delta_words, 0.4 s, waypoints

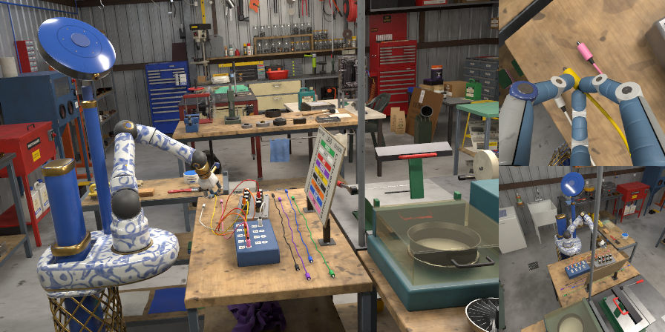R -217 720 2074, 15 84 52, 49 40 -78, 8, tips 0 -19 146, 8 0 143, -9 1 143. Base. Camera 1685, -2 27 96, 100 7 0

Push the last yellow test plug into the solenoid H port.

R right 35 up 57 near 38 tipnear 19 ccw 14 tipright 21 open 1t500501500i482496489m517496490 B500500500
